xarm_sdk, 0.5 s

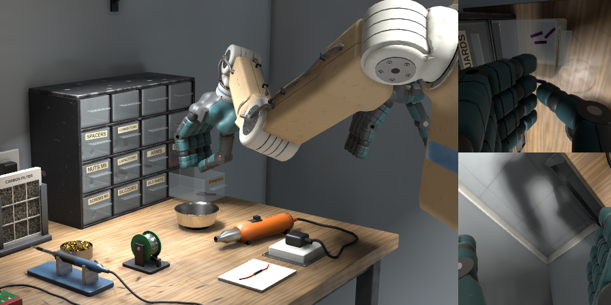R 644 2 170, 0 0 -100, 0 100 0, 156, tips 0 -96 181, 43 93 184, 14 93 184, -14 93 184, -43 93 184. L 729 451 122, 31 30 -90, -64 -63 -44, 0, tips 0 16 180, 43 -8 183, 14 -8 183, -14 -8 183, -43 -8 183. Camera -1039 670 556, 96 -16 -23, -16 -99 2
right.set_servo_cartesian([643.8, 2.2, 170.1, -179.9, -0.1, 179.9])
right.set_gripper_position(850)
right.move_thumb(0.0, -95.8, 180.6)
right.move_index(42.7, 92.9, 183.7)
right.move_middle(14.2, 92.9, 183.7)
right.move_ring(-14.2, 92.9, 183.7)
right.move_little(-42.7, 92.9, 183.7)
left.set_servo_cartesian([729.4, 451.2, 121.8, -154.2, -0.2, -45.6])
left.set_gripper_position(0)
left.move_thumb(0.0, 16.2, 180.2)
left.move_index(42.7, -7.7, 183.3)
left.move_middle(14.2, -7.7, 183.3)
left.move_ring(-14.2, -7.6, 183.3)
left.move_little(-42.7, -7.6, 183.3)

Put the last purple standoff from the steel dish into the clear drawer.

right.set_servo_cartesian([644.0, 2.5, 170.1, -179.8, -0.1, 180.0])
left.set_servo_cartesian([776.7, 444.9, 102.0, -153.7, -0.5, -45.7])
left.move_thumb(0.0, 6.0, 176.4)
left.move_index(42.7, -3.9, 181.5)
left.move_middle(14.2, -3.1, 181.6)
left.move_ring(-14.2, -3.9, 181.5)
left.move_little(-42.7, -3.9, 181.5)
